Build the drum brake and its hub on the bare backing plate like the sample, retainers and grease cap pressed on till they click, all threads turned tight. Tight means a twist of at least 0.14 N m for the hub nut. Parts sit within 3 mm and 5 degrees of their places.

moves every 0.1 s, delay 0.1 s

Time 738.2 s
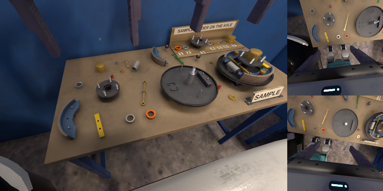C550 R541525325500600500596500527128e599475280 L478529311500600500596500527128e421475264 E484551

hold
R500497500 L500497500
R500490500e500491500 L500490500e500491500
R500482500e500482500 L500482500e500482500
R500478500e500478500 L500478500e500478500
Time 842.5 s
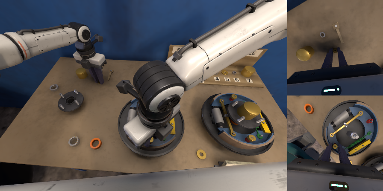C553 R504602287500600500576500564027e571510311 L441625371500600500594500465020e413538304 E496554

R500491499
R500495500
hold
hold
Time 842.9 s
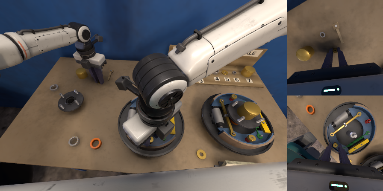C553 R504599287500600500576500564027e572509310 L441625371500600500594500465020e413538304 E496554

R500500500500500500482
hold
hold
hold
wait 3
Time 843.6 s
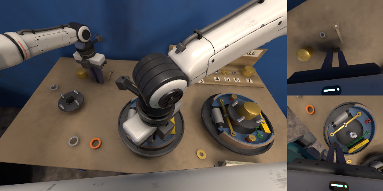C553 R504599287500600500576500564009e572509310 L441625371500600500594500465020e413538304 E496554

hold
R500504500
R500508500
R500506500
hold
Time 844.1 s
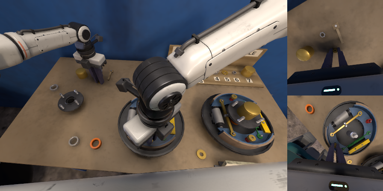C553 R504601287500600500577500564009e571510311 L441625371500600500594500465020e413538304 E496554

hold
R500506501
R500509501
R500513501e497504502
R500516501
R500517501
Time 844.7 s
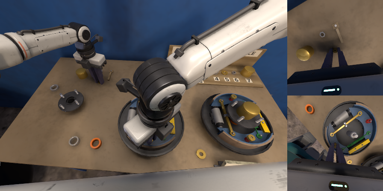C553 R504601287500600500576500564009e571510311 L441625371500600500594500466020e413538304 E496554

hold
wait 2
R500521501
R500524501
hold
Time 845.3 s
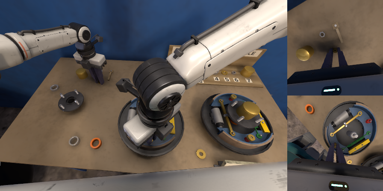C553 R504601288500600501576500564009e571509312 L441625371500600501594501465020e412538304 E496554

R499501502
hold
hold
hold
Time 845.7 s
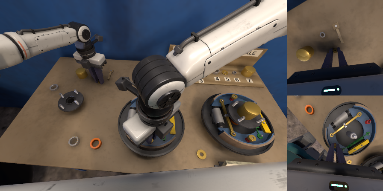C554 R504601288500600500577500564009e571509311 L441625371500600500594500466020e413538304 E496554

L500501500
R501500499 L500500500
R502492501500499500500 L500490500
R505482504501498501540 L502478499
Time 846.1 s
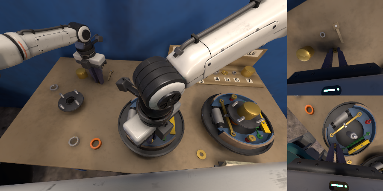C554 R504600288500600500576500565009e572509310 L441623370500600500594500466020e412537303 E496554

R514481513501496502540 L514474491
R524486523501492503540 L528476483
R531492529502489505540 L538480478
R535497530503488505529 L542483474e504483501
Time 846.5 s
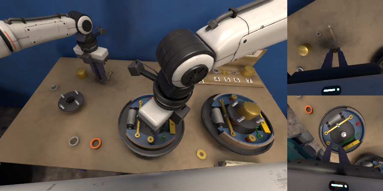C553 R514593297494600502568502573047e590509305 L452613364499600501594501466020e410531303 E496554

R537499529503488505500 L544485472
R538498528503488505500e550514468 L543486473
R540499525504487505500e548513462 L543486474
R541499522505486505500 L544485473
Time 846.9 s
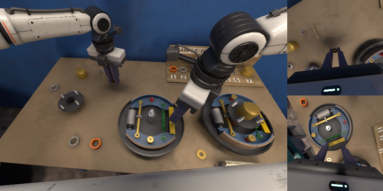C553 R531593309485599505553504585054e614516290 L471606352499600501594501466020e414525304 E496554

R539498518505487504500 L544485473
R536498514505489504500 L543486473
R528499510504491503500 L543487474
R520500507503493501500 L543488474e528490504
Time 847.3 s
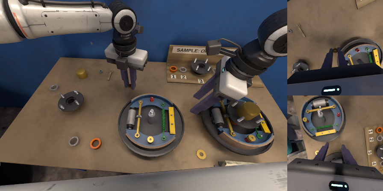C553 R547592315477597508537501593054e627523272 L490599340499600501594501466020e424521306 E496554

R511500504 L542492474e529491503
R503500501500499500500 L538495476e526495502
L527502484
L516509491
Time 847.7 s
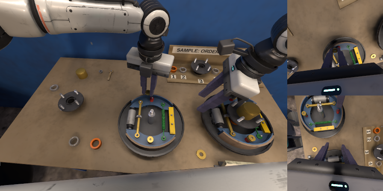C553 R549592316476597508534500594054e629524270 L506597329499600501594501465020e435519307 E496554

L507508496
R500500500
hold
hold
L499503500
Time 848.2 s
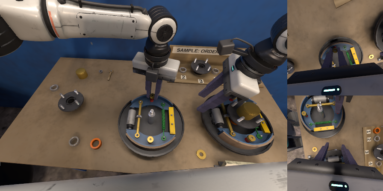C553 R549592316477597508534500594054e629524270 L508599328500600500594500465020e437520307 E496554

L499506500
L500508500
L500509500
L500506500
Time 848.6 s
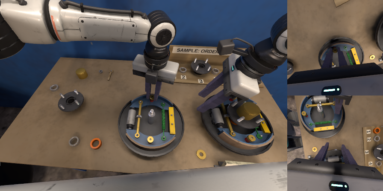C553 R549592316477597508534500594054e629524270 L508602328500600500594500465020e437521307 E496554

hold
hold
L500502500500500500510
L500502500500500500508
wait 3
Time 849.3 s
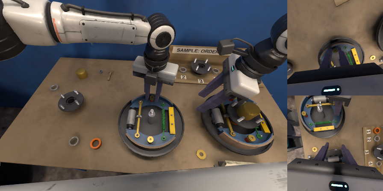C553 R549592316477597508534500594054e629524270 L508603328500600500594500466028e437522307 E496554

hold
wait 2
L500495501
L500490501
L500491500
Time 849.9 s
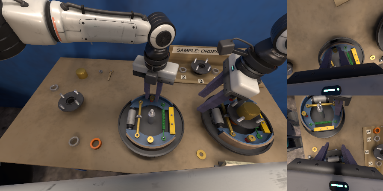C553 R549592316477597508534500594054e629524270 L508601328500600500594500466028e437521307 E496554

L500495500
hold
hold
L500500500500500500482
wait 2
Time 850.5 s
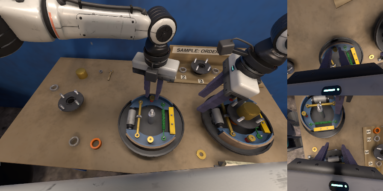C553 R549592316477597508534500594054e629524270 L508600329500600500594500466028e437520307 E496554

hold
hold
hold
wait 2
L500505500
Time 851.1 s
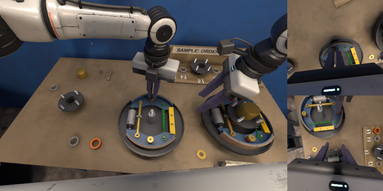C553 R549592316477597508534500594054e629524270 L508600329500600500594500466009e437520307 E496554

L500508500
L500506500
hold
hold
L500507500
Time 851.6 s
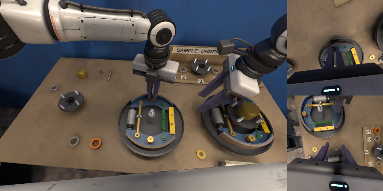C553 R549592316477597509534500594054e629524270 L508601329500600501594500466009e437521308 E496554

L500511500
L500515500
L500517500
R501501502500500500500 L500518500
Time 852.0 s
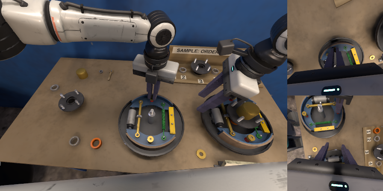C553 R549592316477597509534500594054e629524271 L508602329500600501594500466009e437522308 E496554

hold
R500501502
hold
R498500501 L500516500
R490499499 L499506500e501498500
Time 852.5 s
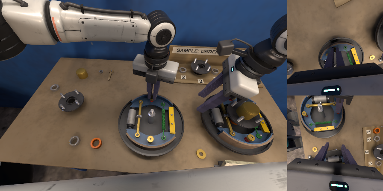C553 R549592316477597509534500594054e629524271 L508601329500600501594500466009e437522308 E496554

R479498496 L496494501
R467495492 L483484504500502500500
R458493488e477483532 L468478508500504500540
R453493486 L456488510500505500540
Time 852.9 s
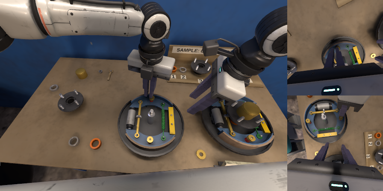C553 R538590313477597509534500594054e624521277 L502597330500600500593501464009e433519307 E496554

R453494486 L451500512500506500540
R452494487 L449505513500507500540e459502490
R452493487 L448506513500506500535e462501488
R452493486 L448505513500506500500
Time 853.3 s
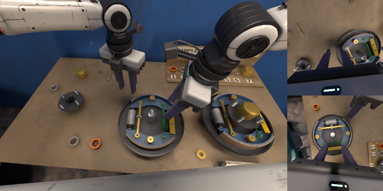C553 R517587307477597509534499594054e609513294 L481596335500600500589500455049e416519303 E496554

R452496486e450484524 L449505513500506501500
R453504487 L449506513500506501500
R455512487 L449506513500506500500
R456519487 L448505513500506500500
